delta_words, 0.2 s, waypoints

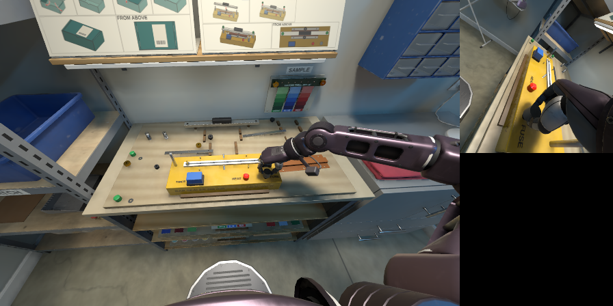R 124 433 293, 0 100 1, -97 0 25, 9, tips 9 24 104, 13 54 105, 6 37 53, -8 36 47, -18 35 43. Base. Camera 542, 0 75 66, 100 0 0

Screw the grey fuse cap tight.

R right 0 cw 2 close 9t510521493i503483494m500500500r500500500l500500500 B501500500
